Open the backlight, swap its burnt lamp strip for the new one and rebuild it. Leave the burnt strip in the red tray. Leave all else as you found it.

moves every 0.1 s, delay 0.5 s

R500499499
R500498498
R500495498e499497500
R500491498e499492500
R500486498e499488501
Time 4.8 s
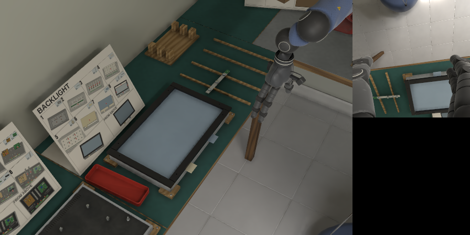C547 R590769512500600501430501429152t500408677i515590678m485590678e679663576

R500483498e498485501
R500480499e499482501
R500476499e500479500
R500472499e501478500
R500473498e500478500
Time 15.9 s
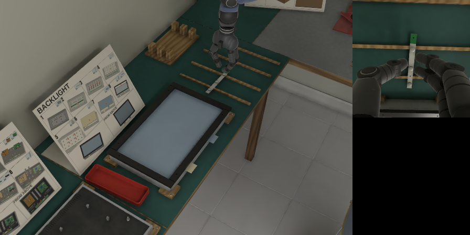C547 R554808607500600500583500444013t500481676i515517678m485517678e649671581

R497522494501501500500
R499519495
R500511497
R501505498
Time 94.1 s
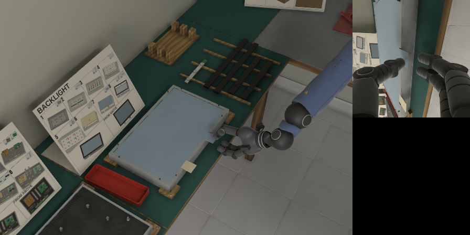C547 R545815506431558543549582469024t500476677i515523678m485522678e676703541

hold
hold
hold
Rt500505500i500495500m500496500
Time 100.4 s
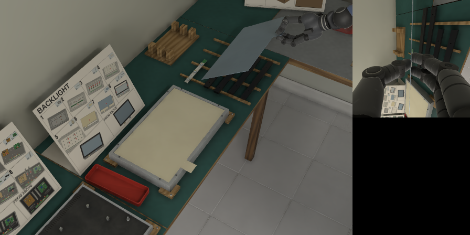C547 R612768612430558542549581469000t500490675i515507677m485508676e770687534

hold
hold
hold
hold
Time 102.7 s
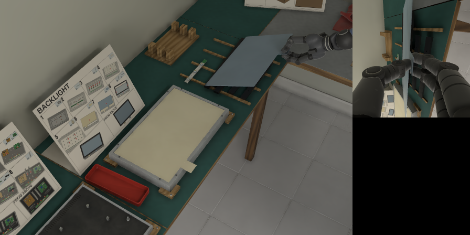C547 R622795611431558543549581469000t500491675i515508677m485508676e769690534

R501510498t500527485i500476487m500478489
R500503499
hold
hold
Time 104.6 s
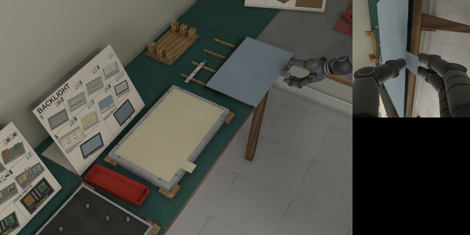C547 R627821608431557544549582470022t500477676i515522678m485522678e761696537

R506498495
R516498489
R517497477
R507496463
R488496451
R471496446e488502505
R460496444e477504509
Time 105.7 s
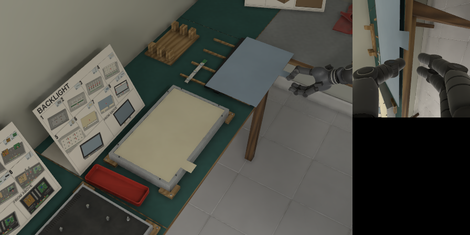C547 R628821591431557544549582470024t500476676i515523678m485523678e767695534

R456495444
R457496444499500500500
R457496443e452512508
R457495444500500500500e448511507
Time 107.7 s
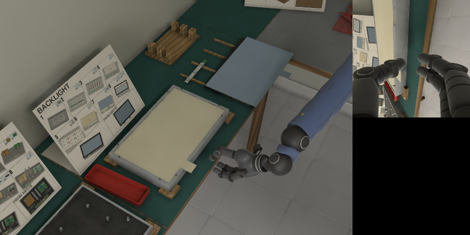C547 R538815478431557544549582470024t500476676i515523678m485523678e672726535

Re500497501
hold
R497499501
R491500504
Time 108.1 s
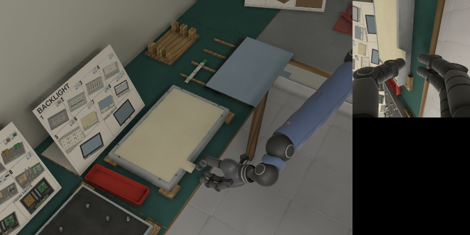C547 R528814470431558544549582469024t500476676i515523678m485523678e662737527

R486501508
R483501509
R483501510
R486500509
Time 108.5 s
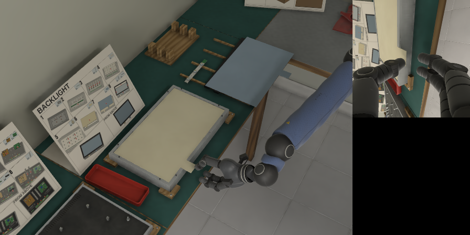C547 R527814470431557544549582470024t500476676i515523678m485523678e661737527

R490499506
hold
hold
hold
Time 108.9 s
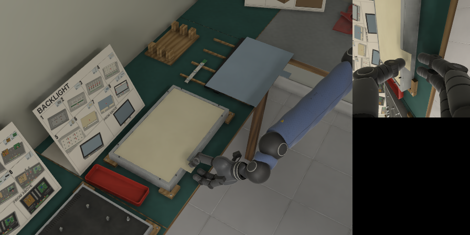C547 R521815474431557544549582470024t500476676i515523678m485523678e659737527

hold
Rt500504500i500496500m500497500
Ri500495500m500496500
Rt500504500i500495500m500496500
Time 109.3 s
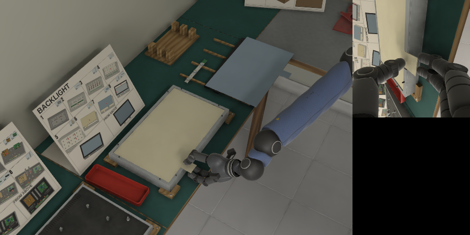C547 R518815476431557544549582470024t500476676i515523678m485523678e658737526

Rt500504500i500495500m500496500
Rt500504500i500495500m500496500
Rt500504500i500495500m500496500
Rt500504500i500495500m500496500
Rt500504500i500495500m500496500
Rt500504500i500499499m500496500
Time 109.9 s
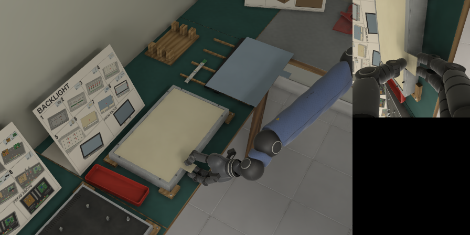C547 R518815476431557544549582470016t500480676i515518678m485520678e658737526

Rt500504500i500500499m500496500
Rt500501500i500497499m500499500
Rt500511495i500488496m500491496
Rt500522488i500479491m500482491
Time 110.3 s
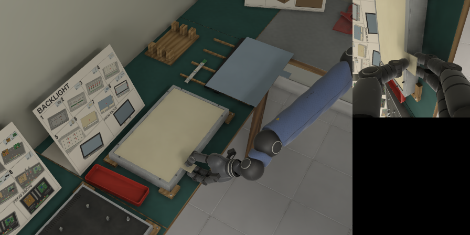C547 R518815476431557544549582470007t500485676i515513678m485515678e658737526

Rt500530482i500474487m500476488
Rt500528483m500478489
Rt500528484m500478489
Ri500475488
hold
R501497499
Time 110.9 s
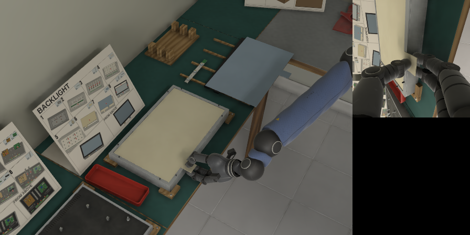C547 R518815476431557544548582470000t500489676i515510678m485511677e658736526

R500490499
R500480499
R498466500
R495454501
R489446504e504520492
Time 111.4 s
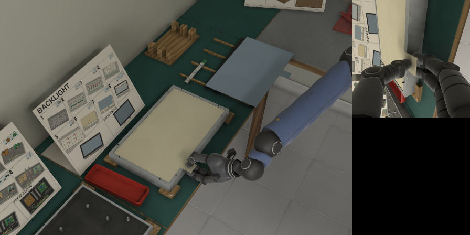C547 R518815476430557544548582470000t500490675i515510678m485511677e657736526

R485445506500500499500e495520488
R481447509e487515487
R478447511e480508485
R476453511502500498500i500478489m500482491
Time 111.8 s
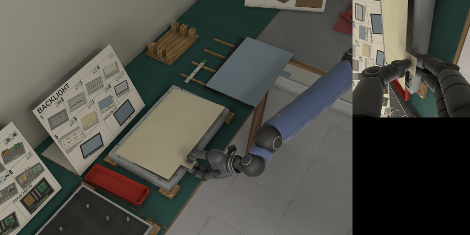C547 R517808477430557544548582470000t500490675i515509678m485510677e660738526

R476458511504499496500
R479466509507499496500
R483472507508499497500
R487474505508498498500t500529483m500485493
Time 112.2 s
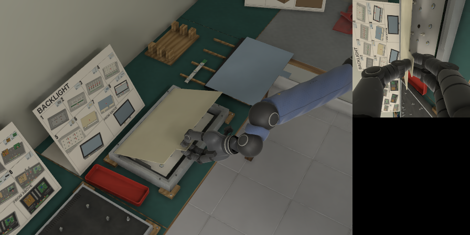C547 R512786480430557543549582470000t500490675i515508677m485508676e659745523

R491473505507498499500
R501473508
R511475513
R523484524
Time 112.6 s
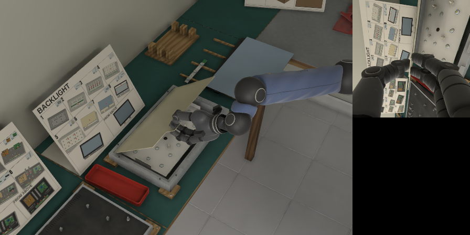C547 R503770486432558545552581474000t500489676i515508677m485507675e648744517

R532492535t500530482m500486495
R537497540
R538498540
R537498540
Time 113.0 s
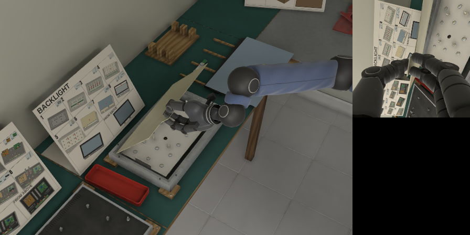C547 R500760490433556548555582481000t500489676i515509677m485506675e643739517

R536497540
R536497540
R537498540
R537498540
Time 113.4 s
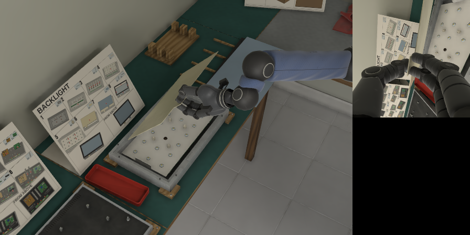C547 R512756503433556548555582481000t500489676i515509677m485506675e657736526

R537497540
R536496539
R536497540t500530481m500487494
R537497541
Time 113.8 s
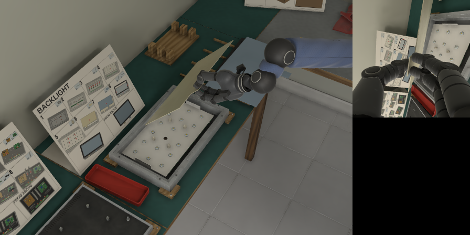C547 R527756520433556548555582481000t500489676i515509677m485506675e679732535

R537497541
R537498540
R536497540502500501500m500488495
R537497541
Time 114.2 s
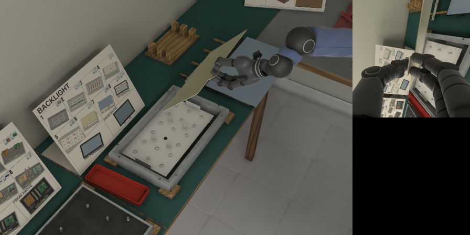C547 R542757537433556548555581481000t500489676i515509677m485506675e702726540

R537497541
R537498540
R537498539
R535499537
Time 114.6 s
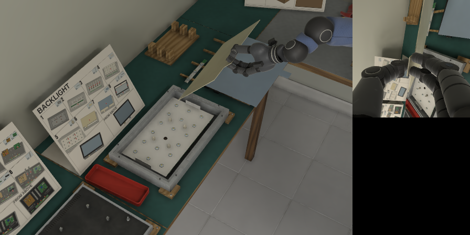C547 R557757555433556548555581481000t500489676i515509677m485506675e724720542

R531502533
R520509521
R510514510t500531480m500489496
R503510502
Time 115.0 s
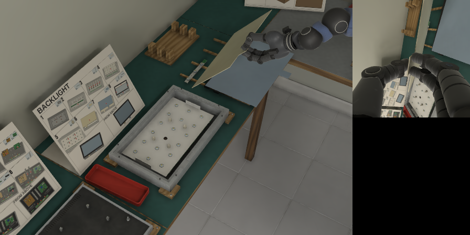C547 R573757572433556549555582482000t500489676i515509677m485506675e742713540

hold
hold
hold
hold
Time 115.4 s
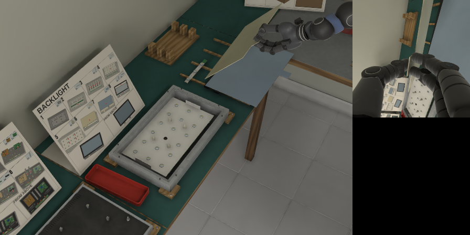C547 R585759586433556548555582482000t500489676i515509677m485506675e754707538

hold
R501504498500502502500
R501511497499504504500
R502513497
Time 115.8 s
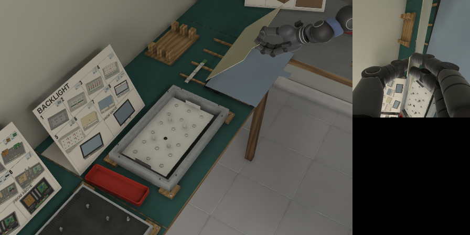C547 R586762587433556548555582482000t500489676i515509677m485506675e755707538

R503512497500501502500
R506513495499501500500
R510518492497500499500
R517523488495500501500
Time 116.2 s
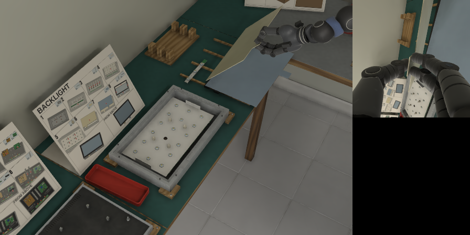C547 R586763587433556549554582481000t500489676i515509677m485506675e756707538

R524530486494499502500t500531480m500490497
R527537484496499503500
R526542484m500488495
R520540486
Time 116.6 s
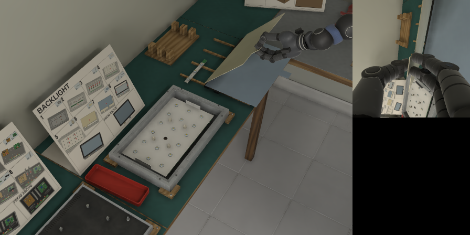C547 R587769586433555549551583477000t500489676i515509677m485506675e757709537

R514531491500500501500
R511528492
R510528493m500485494e499506499
R510539492e496510500
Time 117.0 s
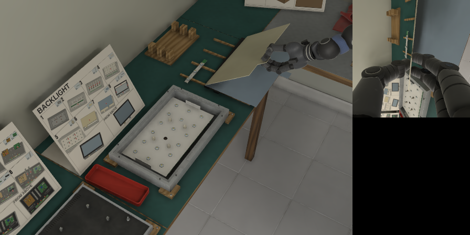C547 R596782581431558545550582471000t500490675i515508677m485508676e763706535

R510546493e494518499
R508543495
R505532497t500528482i500475487m500483492
R502519498
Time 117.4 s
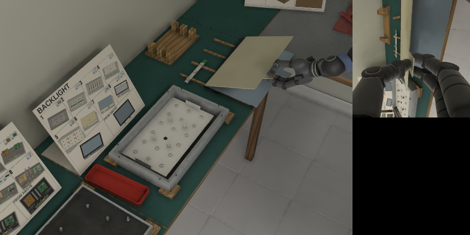C547 R602797577431557544548582470000t500491675i515509677m485509677e767708533

R500510498500500499500
R500503498t500527483m500481491
hold
hold
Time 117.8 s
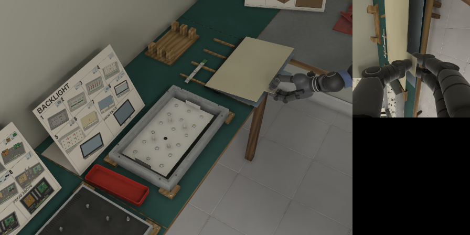C547 R606815575430557544548582470000t500491674i515510678m485510678e765714533

Rt500514493i500486494m500490496
Rt500501500i500499500m500499500
Rt500499500i500501500m500501500
Rt500498500i500502500m500502500
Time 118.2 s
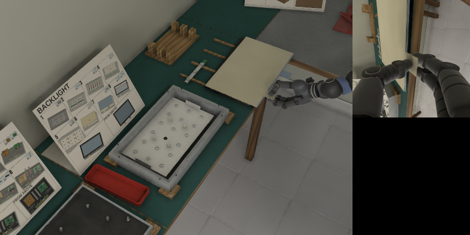C547 R606821574430557544548582470000t500492674i515510678m485511678e764717532

Rt500497499i500503499m500503499
Rt500491500i500509499m500509499
Rt500486502i500510499m500509500
Rt500488502
Rt500494502i500503500
Rt500499501
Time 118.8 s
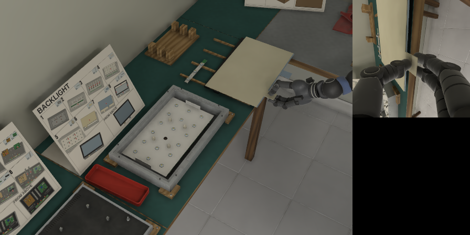C547 R606821574431557544549582470001t500489674i515513679m485513678e764717532

hold
hold
R501498498
hold
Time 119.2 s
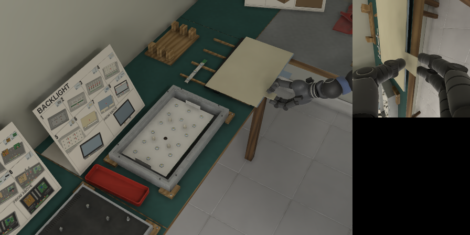C547 R606821574431557544549582470023t500476675i515522678m485522678e764717532

R505498496
R513498492
R520492487498500497500
R523482485495500493500
R517472488493500489500
R507468494491500486500
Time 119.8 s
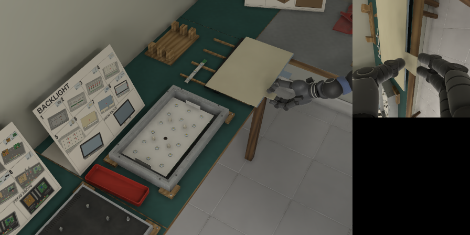C547 R606821574431557544549582470024t500476676i515523678m485522678e764717532

R500466498490500485500
R498468500491500486500
R499473500493500488500
R499482500495500492500
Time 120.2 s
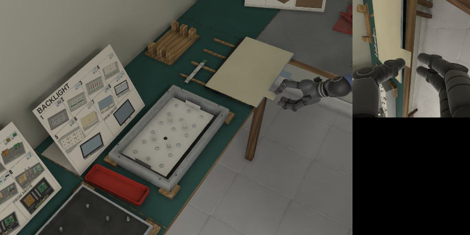C547 R614817569435563541554577466024t500476676i515522678m485522678e768710532

hold
hold
hold
hold
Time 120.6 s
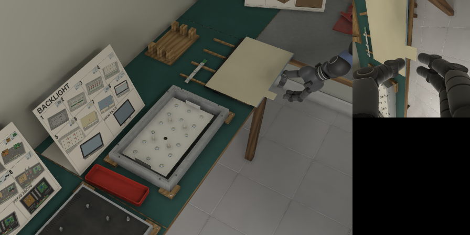C547 R615805568447578533566562458024t500476676i515522678m485522678e767704534

Rt500492504i500508503m500508503
Rt500475507i500528506m500529506
Rt500449505i500552504m500549504
Rt500442497i500555498m500551498
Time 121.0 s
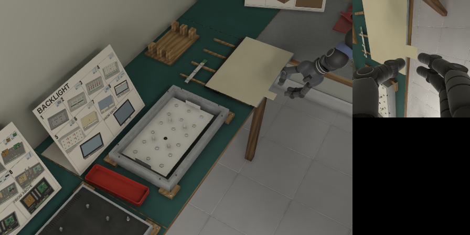C547 R616803568451582530569557456024t500476676i515522678m485522678e764705535

Rt500460494m500541494
Rt500478493i500521494m500524494
Rt500491497
Rt500495498
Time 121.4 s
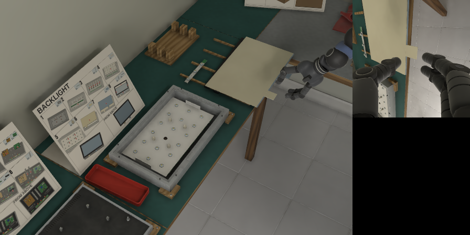C547 R615803568452582530570557456057t500460682i515539683m485540683e764705535

R500497498t500503500i500498500m500497500
R496491494499503500500t500513500i500488500m500488500
R490485488498507499500
R477488474494514498500t500510499i500490499m500490499
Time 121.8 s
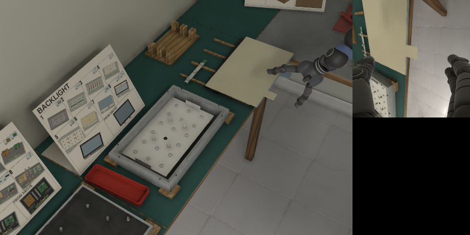C547 R615803568452582530570557456152t500410677i515587679m485589679e764705535

R465494462491521497500t500508499i500490499m500490499e444533512
R459498456490524497500t500507500i500489500m500489500e429536512
R458498456490525496500t500506500i500488500m500488500
R464498461491522496500t500506500i500487500m500487500
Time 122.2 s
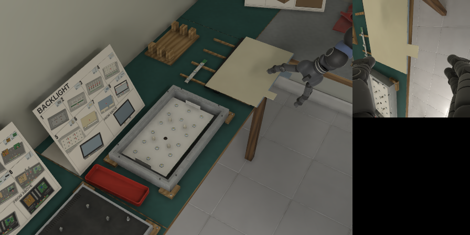C547 R614801567452582531568557454143t500416677i515581679m485582679e763705535

R473497470493517497500t500507500i500488500m500488500
R481498477495513497500t500508500i500488500m500488500
R484498480495512498500t500509500i500488500m500488500e460496503
R483499480495511498500t500509500i500488495m500488496e463479507
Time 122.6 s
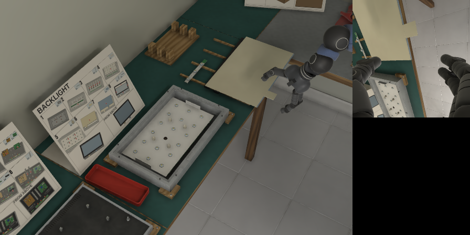C547 R601799553463587532553548430120t500426677i515568678m485569678e745716539

R482497481496511498500t500509500i500488490m500488491e464471508
R481498479495511498500t500510500i500487483m500487483e460472505
R480498477494513498500t500510500i500489487m500488486e458472503
R479498476494514498500t500511493i500489492m500489491e457473501
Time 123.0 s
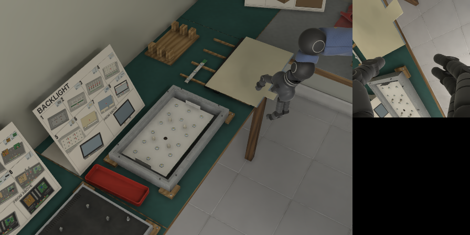C547 R591799542473591530536539415096t500435677i515554678m485554678e720724541

R478497475494514498500t500512488i500490498m500490498e457474499
R474497471492517498500t500512484i500489499m500489499e450475495
R465498461490522497500t500512488i500495500m500495500e437472490
R456498453488527496500t500509493i500496500m500495500e426465484
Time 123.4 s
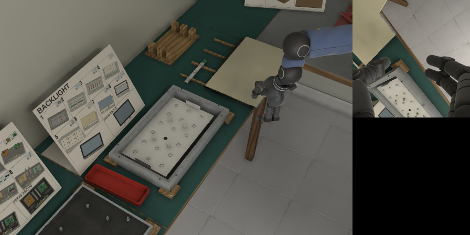C547 R583799534479594528522532408067t500447677i515536665m485536665e704714544

R452497450487529496500t500507498m500498500e426459479
R454499452487529497500t500506500e433459477
R460504457488526498500t500505500
R470511466491521498500t500503500e457480479
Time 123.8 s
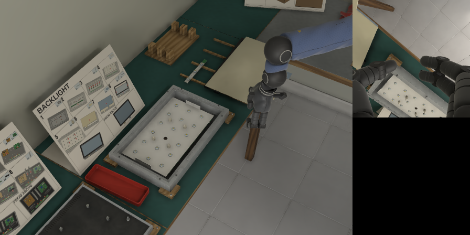C547 R573799523488597522500522402039t500463663i515524660m485524660e685703543

R483520480494512499500t500505498i500496498m500496498e471484485
R492517492498505500500t500501500i500499500m500499500
R500513497t500505499i500496499m500496499
Rt500502501i500502501m500502501
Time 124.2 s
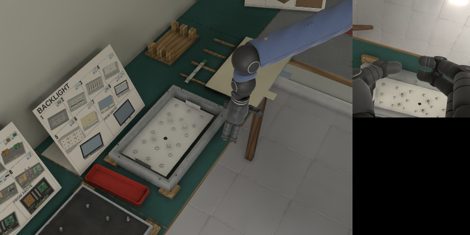C547 R554800503499600507461506408027t500472659i515522660m485522660e655687535

hold
Ri500502501m500502501
hold
hold
